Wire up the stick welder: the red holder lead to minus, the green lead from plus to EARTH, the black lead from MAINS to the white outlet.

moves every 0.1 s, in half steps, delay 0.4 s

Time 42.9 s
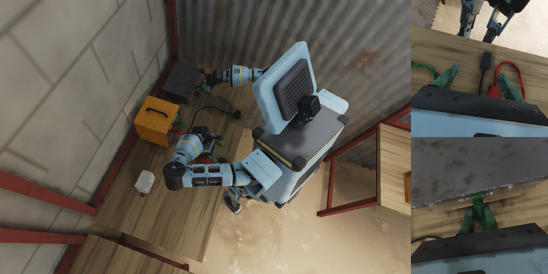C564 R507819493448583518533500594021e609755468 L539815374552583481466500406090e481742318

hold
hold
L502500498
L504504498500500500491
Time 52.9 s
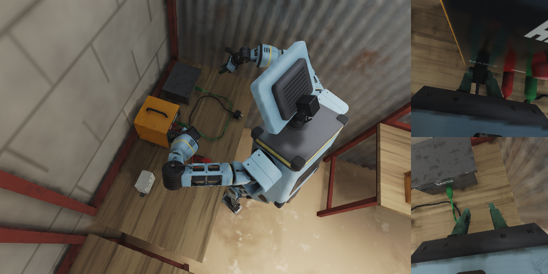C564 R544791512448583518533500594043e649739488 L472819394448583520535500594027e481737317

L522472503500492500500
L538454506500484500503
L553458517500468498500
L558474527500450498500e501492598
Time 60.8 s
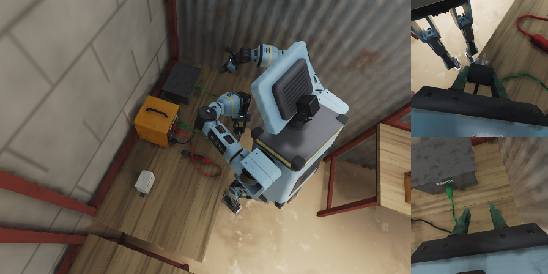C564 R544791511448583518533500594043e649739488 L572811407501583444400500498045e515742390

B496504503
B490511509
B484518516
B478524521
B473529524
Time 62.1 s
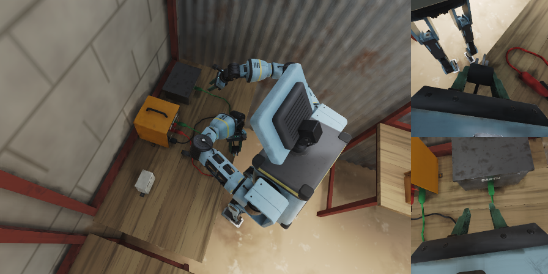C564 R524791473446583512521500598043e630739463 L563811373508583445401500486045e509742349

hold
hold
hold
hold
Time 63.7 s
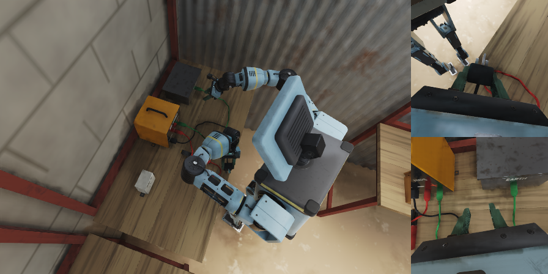C564 R517791458445583509516500599043e624739453 L549807346500583444400500500045e500737322

L413480437498556502500e477444415
L411484441498554502500e477466399
L407484443500554502500e484472385
L403484447500552500500e491482368
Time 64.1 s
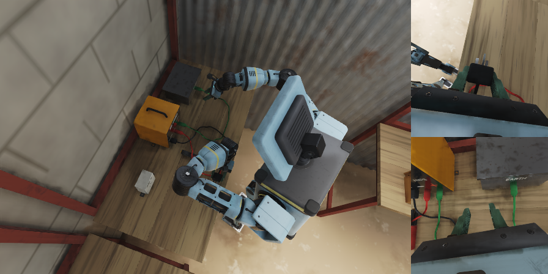C564 R518791458445583509517500599043e624739453 L533803330478583449408500540045e492729308

L403486451498550500500e498498356
L402492457498552502500e510514349
L402500465500554502500e524536347
L407510477500554502500e532558356
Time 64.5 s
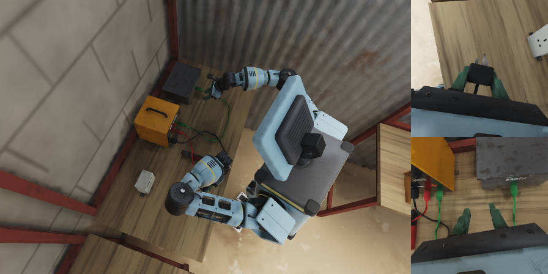C564 R518791458445583509517500599043e624739453 L513799316459583462432500573045e488720286

L415520490500556502500e540570378
L424528508500556502500e535554412
L433538522500554502500e525536449
L442556539500550502500e507530486
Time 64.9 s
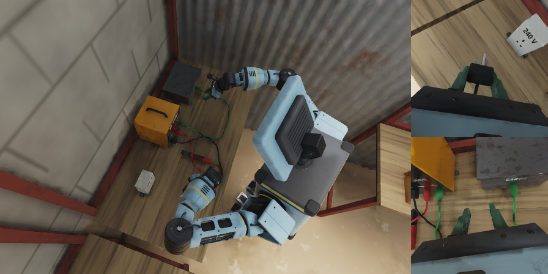C564 R517791458445583509517500599043e624739453 L495798308449583478461500592045e490722254

L447566551500544500500
L451572555500534500500
L455572548500522500500
L464556536502514500500
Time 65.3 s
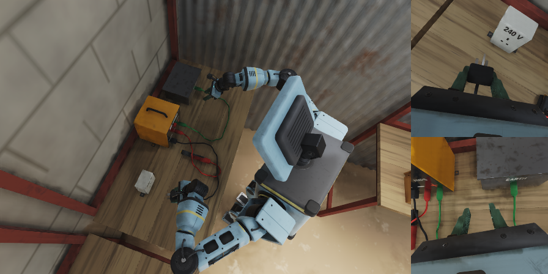C564 R517791458445583509517500599043e624739453 L477803308444583500501500600045e497734234

L475538521
L486522509
L492512504500500500500
L496504504
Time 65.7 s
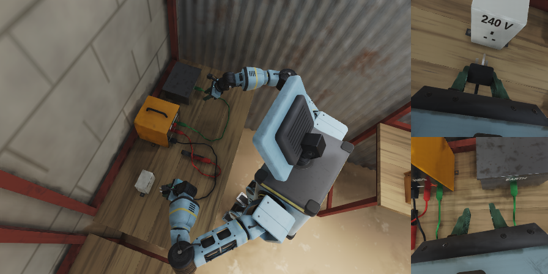C564 R517792458445583509517500599043e624739453 L465819319446583517531501595045e493738241

hold
hold
hold
hold
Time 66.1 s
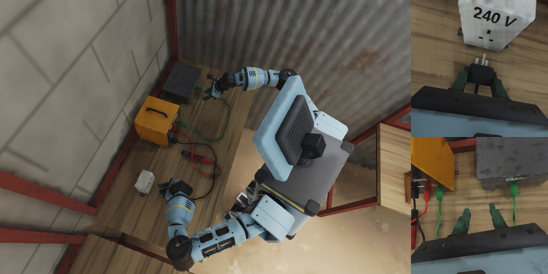C564 R517791458445583509517500599043e624739453 L462824322447583519534500594045e492740244

L488486503
L478470505
L476470507
L480480505500502500500
L482492505
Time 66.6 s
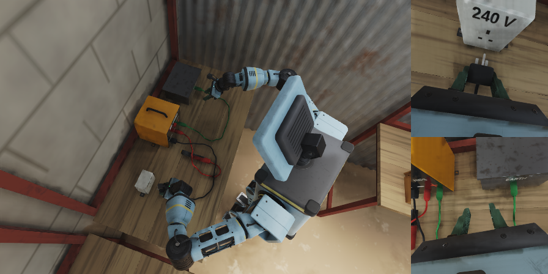C564 R518791458445583509517500599043e624739453 L461824322447583519534500594045e492740245

L484498503
L490504503
L490504503
L490502503
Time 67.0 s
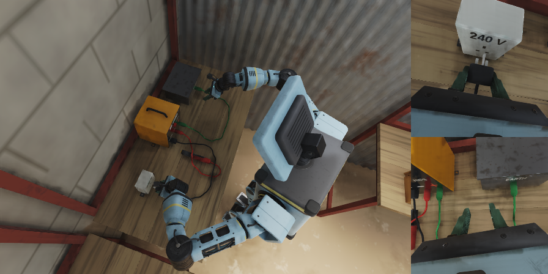C564 R518791458445583509517500599043e624739453 L457819323447583519534500594045e492738244

L490500503
L490500505
L490498505
L494498504
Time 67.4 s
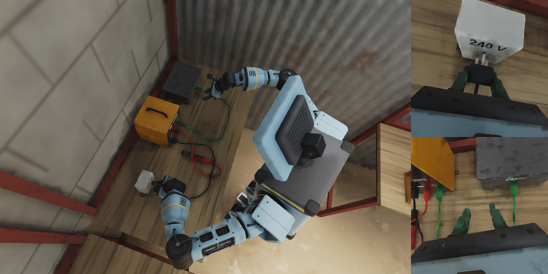C564 R518791458445583509517500599043e624739453 L454820324447583519534500594045e492738245

L496498502
hold
hold
L496498502e498492504
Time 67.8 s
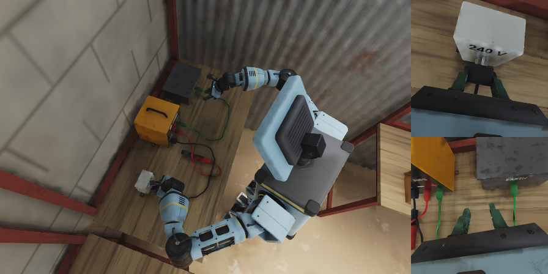C564 R517791458445583509517500599043e624739453 L452820324447583519534500594045e491738246

L492498504
L490498505
L488498505502500502500
L486498507
L484498507500500504500
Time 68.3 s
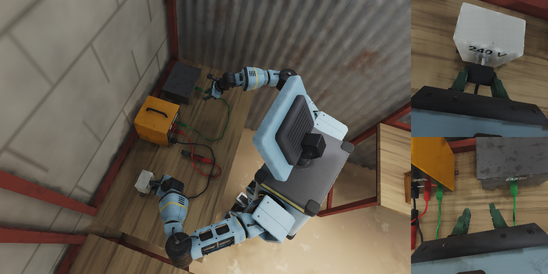C564 R518791458445583509517500599043e624739453 L452820324447583519534500594045e491737247

L484498507
L482498507
L480498507502500504500
L478498507
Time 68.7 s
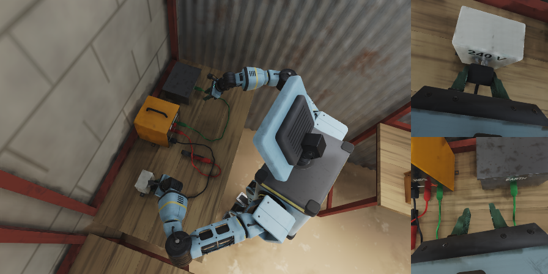C564 R518791458445583509517500599043e624739453 L450820325447583519534500594045e491737248

L474498509
L472498509502502506500
L474498509
hold
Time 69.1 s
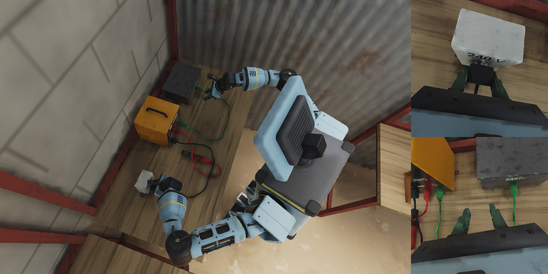C564 R518791458445583509517500599043e624739453 L449820325447583519534500594045e490737249

hold
hold
L492500502502500502500
L504500498500500500500
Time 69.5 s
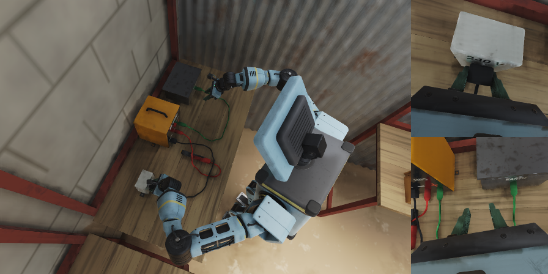C564 R518791458445583509517500599043e624739453 L448820326447583519534500594045e490737249

L506502498
hold
hold
hold
L504502500500500500521
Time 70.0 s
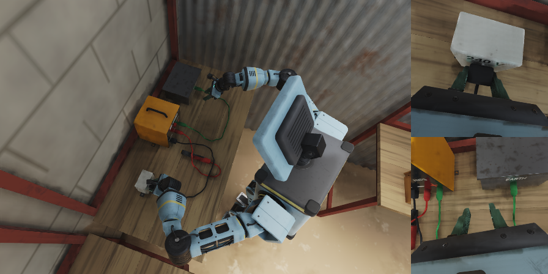C564 R517791458445583509517500599043e624739453 L448820326447583519534500594045e490737249

L502502500
L502498498
L506492498
L516472495
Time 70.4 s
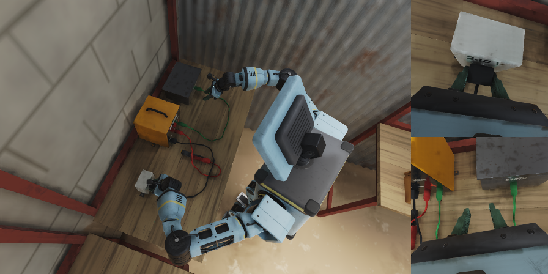C564 R517791458445583509517500599043e624739453 L448820326447582519534500594045e490737249

L528450491
L543432484
L559426479
L569428476
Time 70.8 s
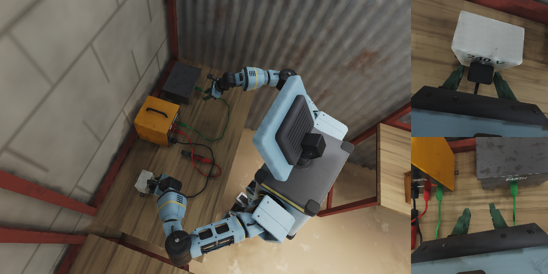C564 R518791458445583509517500599043e624739453 L449819326447582519534500594066e491737248

L575436474500500498500
L575440474e524488459
L573444474
L559454479
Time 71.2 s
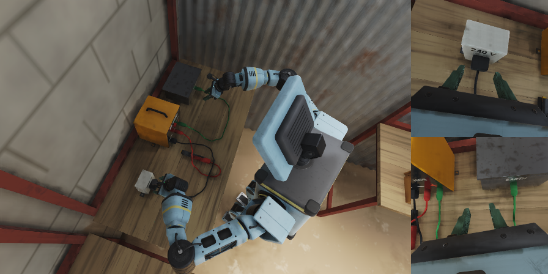C564 R518791458445583509517500599043e624739453 L458806322446582519534500594066e494734239

L543466486
L524484493
hold
L500500500
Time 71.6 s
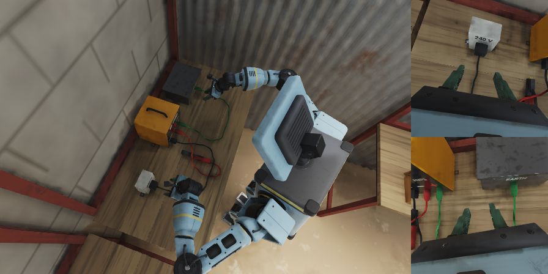C564 R518792458445583509516500599043e624739453 L474792317447582520534500594066e499732230

hold
hold
hold
hold
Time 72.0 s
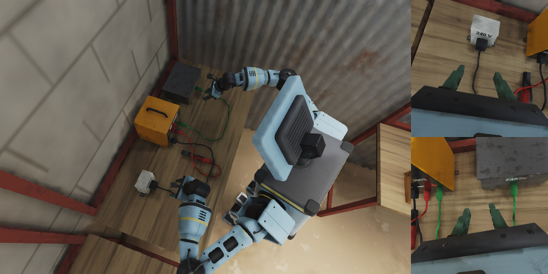C564 R518791458445583509517500599043e624739453 L480788315447583519534500594066e501732228

hold
hold
hold
hold
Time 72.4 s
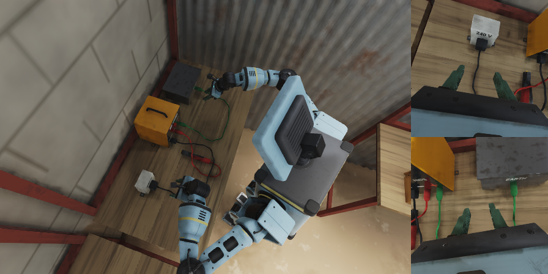C564 R518791458445583509517500599043e624739453 L480788315447583519534500594066e501732228

hold
hold
hold
hold
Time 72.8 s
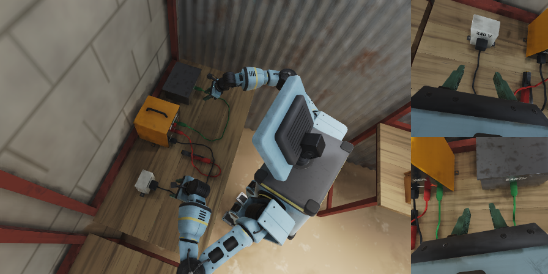C564 R518791458445583509517500599043e624739453 L480788315447583519534500594066e501732228

done
